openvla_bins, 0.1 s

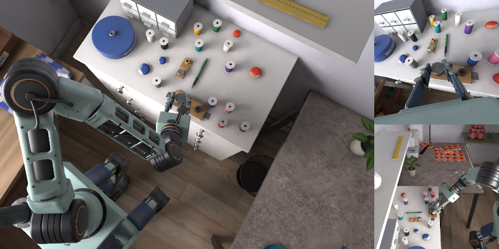R -25 -87 962, 10 -61 78, 99 15 -2, 37. Camera 1851, 0 -18 -98

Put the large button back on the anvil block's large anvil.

128 128 130 128 128 127 49
